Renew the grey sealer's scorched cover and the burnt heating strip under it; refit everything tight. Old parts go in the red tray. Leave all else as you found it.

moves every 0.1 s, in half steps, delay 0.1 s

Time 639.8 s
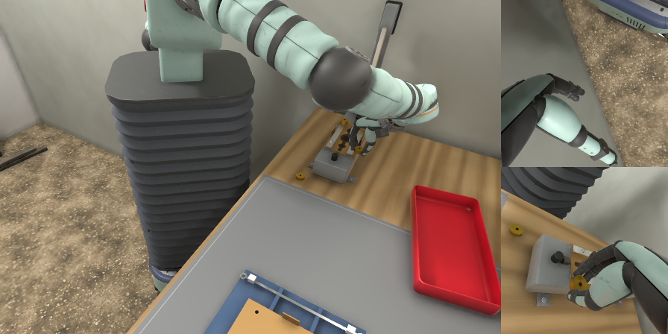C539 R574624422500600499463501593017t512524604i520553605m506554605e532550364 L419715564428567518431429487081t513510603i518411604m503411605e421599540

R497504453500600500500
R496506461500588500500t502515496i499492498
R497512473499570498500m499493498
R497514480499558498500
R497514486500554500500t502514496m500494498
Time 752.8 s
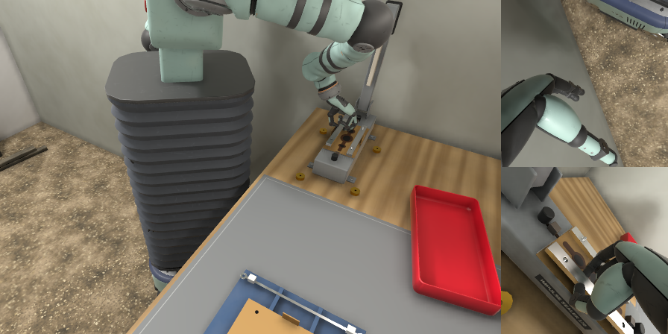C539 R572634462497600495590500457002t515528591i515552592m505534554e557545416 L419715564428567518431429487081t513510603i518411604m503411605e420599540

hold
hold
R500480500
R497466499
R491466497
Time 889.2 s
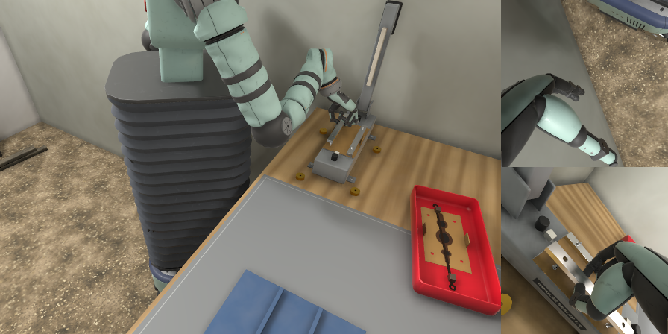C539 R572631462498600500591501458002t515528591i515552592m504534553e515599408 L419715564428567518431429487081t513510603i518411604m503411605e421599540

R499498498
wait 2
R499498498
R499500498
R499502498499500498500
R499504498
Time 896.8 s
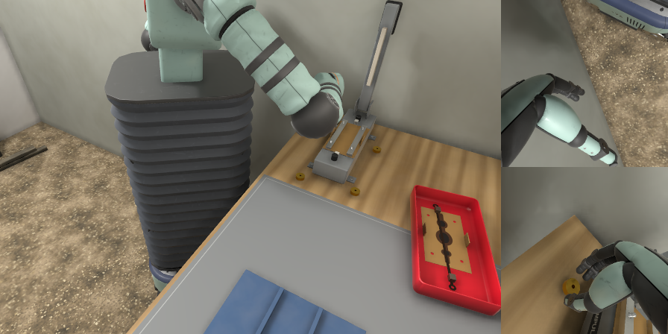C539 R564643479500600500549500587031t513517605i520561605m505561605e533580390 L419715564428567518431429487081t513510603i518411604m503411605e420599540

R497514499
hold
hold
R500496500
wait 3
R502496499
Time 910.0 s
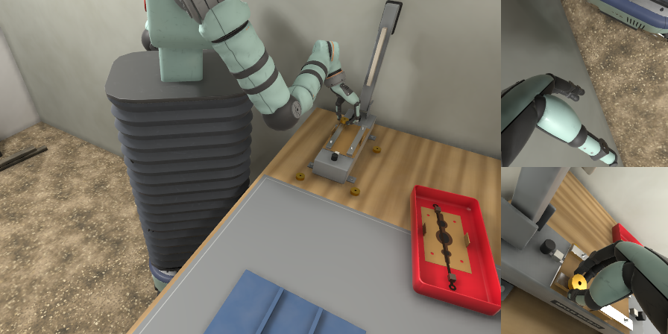C539 R576630470500600500578500437017t513525604i520554605m505555604e521596420 L419715564428567518431429488081t513510603i518411604m503411605e421599540

Rt501512497i499493498m500495499
R499498498500492500500t500503500i500498500m500499500
R499498498500478500500t500499500i500501500m500501500e521488468
R499498496498456501500t500499500i500502500m500502500
R499498498498436501500t500498500i500502500m500502500
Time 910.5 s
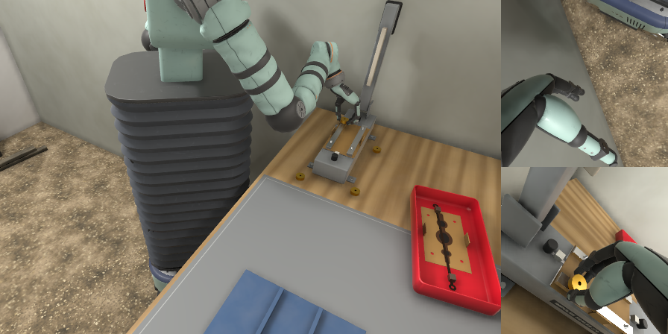C539 R576630470501600500585499447020t513523605i521556606m505556605e523595417 L419715564428567518431429488081t513510603i518411604m503411605e421599540

R499498498501412502500t500498500i500502500m500503500
R499498498501396502500t500498500i500503500e556420391
R499498498501390502500t500498500m500501500
R499498498501388502500t500498500
R497496499501388504500m500501500
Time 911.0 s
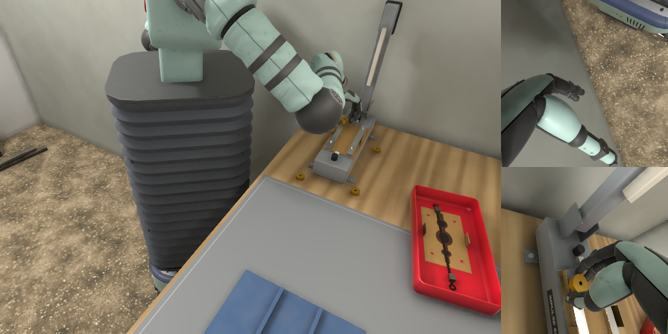C539 R576630470500600499595500532026t513520605i521559606m505558605e535579393 L419715564428567518431429487081t513510603i518411604m503411605e421599540

R497496499501392504500i499500500e540406463
R502496499503402501500
R502494499503412501500e551406513
R502494499503420501500
R506494498500426500500e520476523
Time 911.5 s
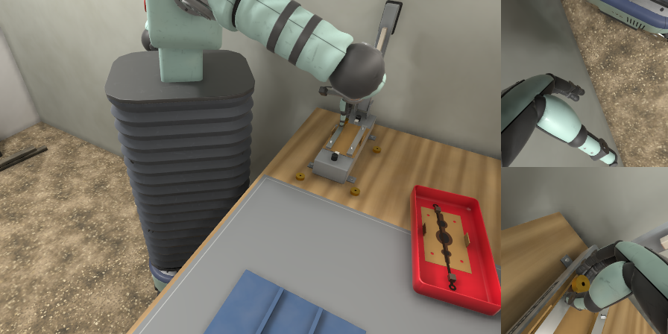C539 R575630470500600499531501595027t513519605i520560606m505560605e546555386 L419715564428567518431429487081t513510603i518411604m503411605e421599540

R504494501500428500500
R500496500501418502500
R498496501503402501500
R497496503503392501500
R499496503500390500500
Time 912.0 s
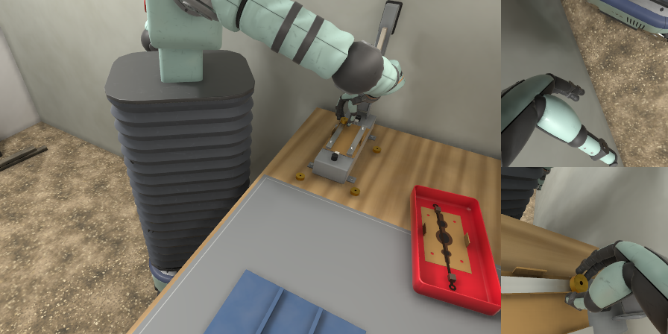C539 R576630469500600500444500583027t513519605i520560606m505560605e550559399 L419715564428567518431429487081t513510603i518411604m503411605e420599540

R499496503500400500500
R499496503500418500500
R498496501497444499500
R497496499497474497500
hold
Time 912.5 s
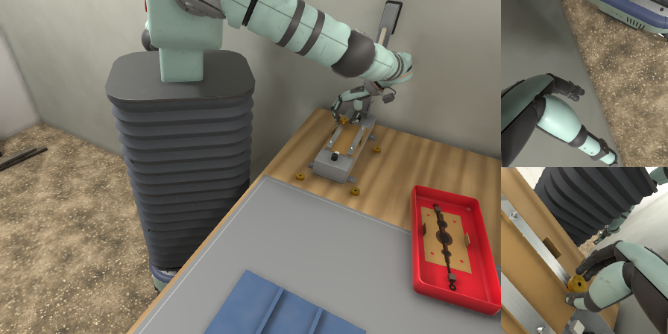C539 R576630470500600501406499533027t513519605i520560606m505560605e553560416 L419715564428567518431429488081t513510603i518411604m503411605e420599540

hold
R499498498
R499498498500502500500t500506500i500494500m500496501
R499498498500504500500
R497496499500506500500m500495500
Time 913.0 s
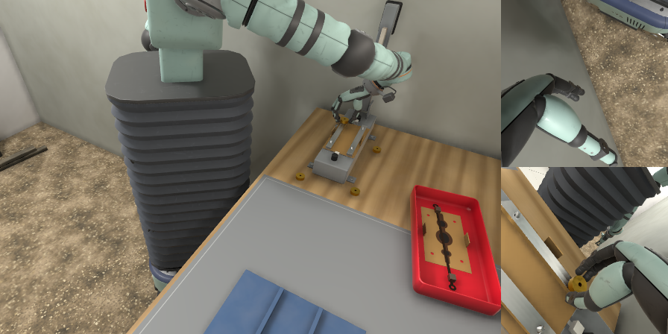C539 R576630470500600500406500533023t513521605i520557606m505558605e553559417 L419715564428567518431429487081t513510603i518411604m503411605e420599539

R497496499500508500500t500508498i500496499m500497499
R498498501500512500500t502523491i499489496m500491495
R498496501500520500500t504533485i498485494m500486493
R497496499500534500500t503528488i498487495m500489495e499496466
R498496501500550500500i498487496m499487495
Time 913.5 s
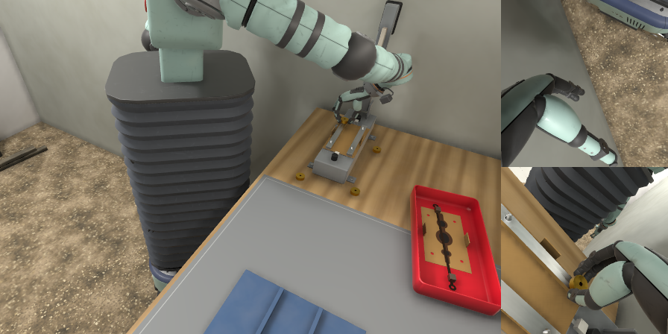C539 R576630470500600500411500546016t513525604i520553605m506555604e552560414 L419715564428567518431429487081t513510603i518411604m503411605e420599540

R498496501500570500500t503526489m499488495
R498496501500592500500t502523491i497489497m499489496
R498496501502604499500t502520493i497491497m500491497e481486411
R500496500501606497500t501516495i498493498m500493498
R502498499499600498500t500512496i499494498m500494498
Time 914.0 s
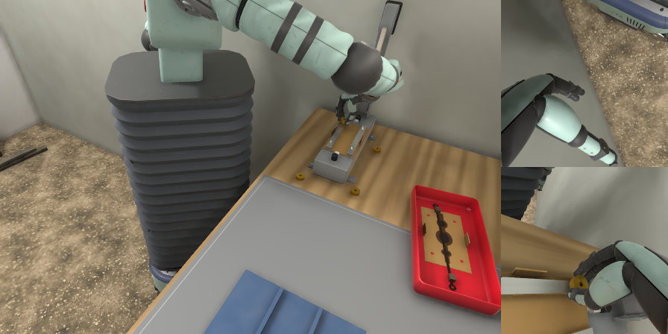C539 R576630470500600499471501596016t514525604i520553605m505555605e549558395 L419715564428567518431429487081t513510603i518411604m503411605e421599540

R500498500502588499500t500510497i499495498m500495498e500464468
R498498501503578501500t500508498m500496498e484508472
R498498501501584502500t500509497m500494498e458568470
R500498500500598500500t502516495i499493498m500491497
R503498497499608496500t503522492i498490497m500488495
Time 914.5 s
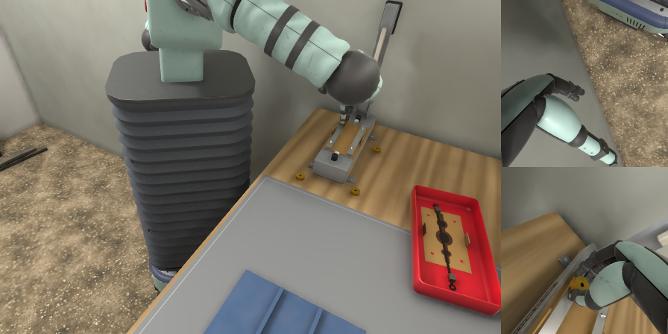C539 R575630470498600499551501586017t512525604i520553605m505556605e545558385 L420715564428567518431429487081t513510603i518411604m503411605e420599540

R503498497499610496500t504526490i498487496m500485494
R503498497499610496500t502525490
R503498497497610499500t501523491i498487496m500486495
R501498496497610499500t500520492i497490496m500489496
R501498496497608499500t499516494i498492497m499492497
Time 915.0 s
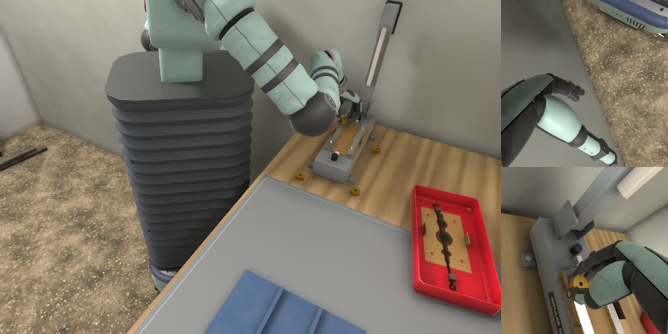C539 R576630470499600501600501501015t515526604i521553605m506555605e533582395 L419715564428567518431429488081t513510603i518411604m503411605e420599539

R499498496497596499500t499511496i498494498m499494498
R496498495497576499500t498509498i499496499m499496499e454538595
R496498495497546499500t498508498m500495498
R496498495498518501500t498509498
R496498495500504500500m500495498
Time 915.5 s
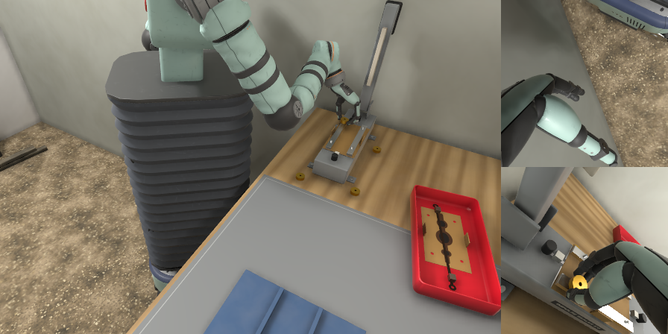C539 R576630470500600500578500437017t514524605i521554605m505556605e521596420 L420715565428567518431429488081t513510603i518411604m503411605e421599540

hold
Rt498508498i499496499m500496499
R497498497500494500500t499504499i499498499m500498499
R497498497500486500500t500499500i500501500m500501500
R496498495500466500500
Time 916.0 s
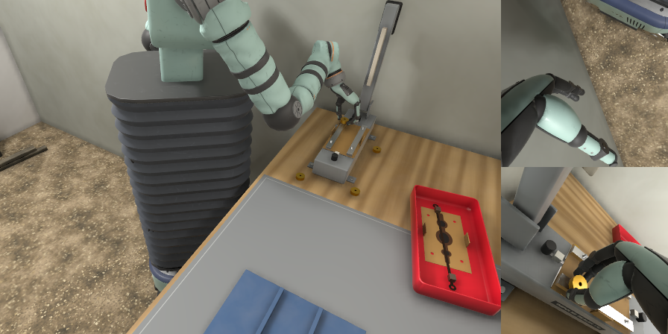C539 R576630470501600500580500440019t515523605i521554605m505556605e521596419 L419715564428567518431429488081t513510603i518411604m503411605e421599539

R497498497500446500500t499498500i500502500m500502500
R499498498499422503500t499498500i500502500m500502500e554448404
R499498498499402503500t500496500i500503500m500504500
R499500498501390502500i500503500m500502500
R499498498501386504500t500497500
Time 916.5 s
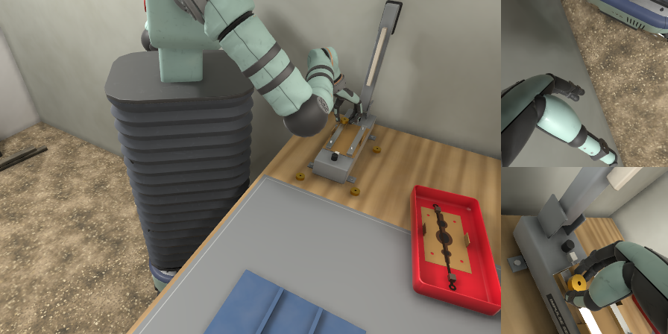C539 R576630470501600499600499500026t515520605i521558606m505559605e531586400 L419715564428567518431429487081t513510603i518411604m503411605e421599540

R497498499501386504500t499499500e539408428
R496498499501388504500i499501500
R497496499501396502500t498500500
R499494498503406501500
R501494497503416503500t499501500e553404520
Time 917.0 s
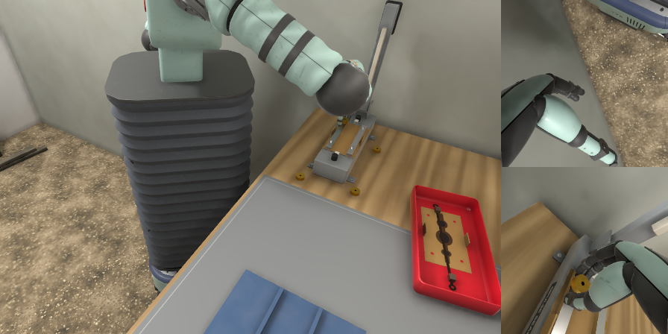C539 R575630470500600498553501585029t513518605i520560606m505560605e542563385 L419715564428567518431429487081t513510603i518411604m503411605e421599540

R506494498503424501500
R509494497502426499500
R504494499502424499500
R498494501503410501500
R498494501501398502500
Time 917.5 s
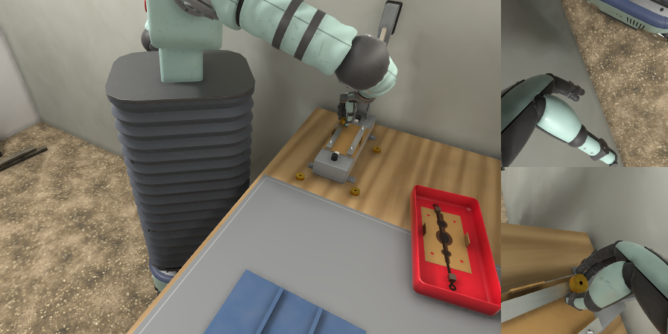C539 R576630470500600499481501598028t513519605i520560606m505560605e549554390 L419715564428567518431429487081t513510603i518411604m503411605e420599539

R498496501500392500500
R501496502500392500500
R501496502500408500500
R500496500499430498500
R499496498497460499500
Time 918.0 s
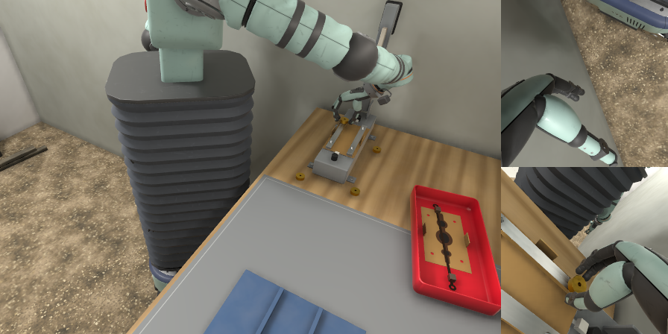C539 R576630470499600501410499543028t513519605i520560606m505560605e553559412 L419715564428567518431429488081t513510603i518411604m503411605e420599539

R499496498497486499500
hold
hold
hold
hold
R497498499500502500500t500506500i500494500m500495500
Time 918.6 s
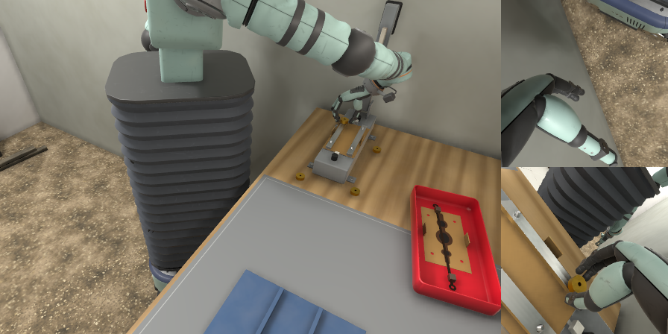C539 R576630470500600500405500533028t513519605i520560606m505560605e553559418 L419715564428567518431429487081t513510603i518411604m503411605e420599539

R497498499500504500500
R497496499499506498500i500494500m500495500
R497496499500510500500t501512496i499496498m500496498
R497496499500518500500t502521492i499492497m500492496e501494485
R497496499500526500500t502519493i499493497m500493496
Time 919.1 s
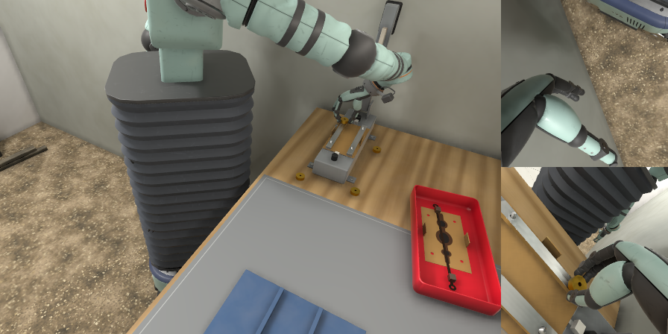C539 R576630470500600500408500539018t512523605i520554605m505555605e553559416 L419715564428567518431429487081t513510603i518411604m503411605e420599539

R497496499500542500500t503521492i499492497m499492496
R496496499500560500500t504528488i498488496m499488495
R496496499500582500500t505530486i498486495m499487494
R497496499502598499500t505531485m500486494e485486412
R497496499501606497500t505530486m500487494
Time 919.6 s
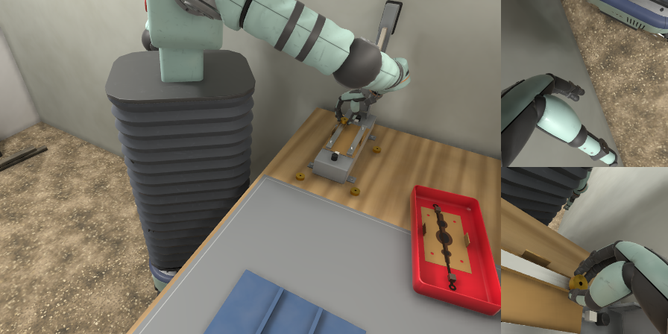C539 R576630470500600499443501582016t512525604i520554605m505554604e551559403 L419715564428567518431429487081t513510603i518411604m503411605e421599540

R497496499499604498500t504527488i497488496m500488495
R500496500502590499500t504524490i497489496m499489495
R498496501503576501500t504521492i498490497m499491497
R494496502503568501500t503518493i498491497m499492497e489506478
R494498502501578502500t503518494m500492497e454580465
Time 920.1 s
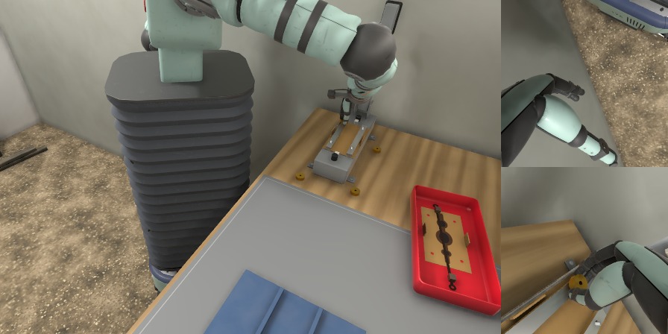C539 R576630470500600499524501597016t512526604i520554605m505555605e550548389 L419715564428567518431429487081t513510603i518411604m503411605e420599540

R498498501500596500500t504517494i498492498
R499496498499608496500t505519493i499492497m500491496
R499496498499610496500t505522492i499490497m500490496
R500498500499610498500t504523491i498488496m500489495
R500496500499610498500t504526488i498486495m500487494
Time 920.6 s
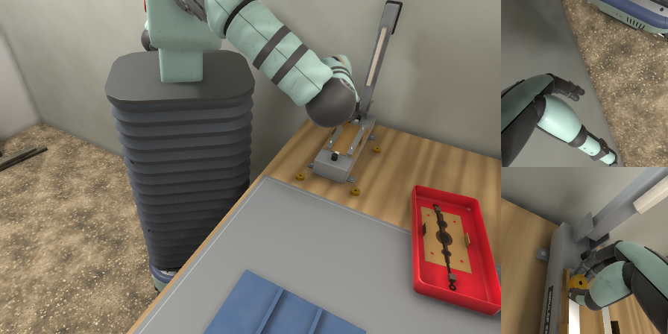C539 R576630470499600500592501539016t513526604i520555605m505555604e539571387 L419715564428567518431429487081t513510603i518411604m503411605e420599540

R502496499497610499500t503526489
R501496497497608499500m500488495
R499496498496594499500i498488496
R499498498496574499500t503525489i498489496m500490496e455542593
R497498497498546501500t503523491i498490497m499491497
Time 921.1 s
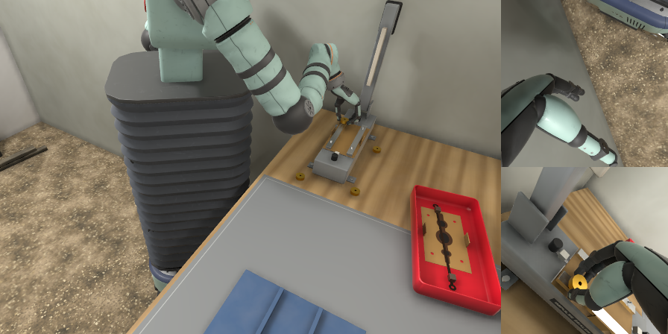C539 R576630470500600501586500448016t512525604i520554605m505554604e526592412 L419715564428567518431429488081t513510603i518411604m503411605e420599540

R497496497498518501500t504521492i498491497m499492497
Rt503519493i498491497
Rt503518494
Rt502515495i498492498m500494497
R499496496500494500500t500507498i499497499m500497499
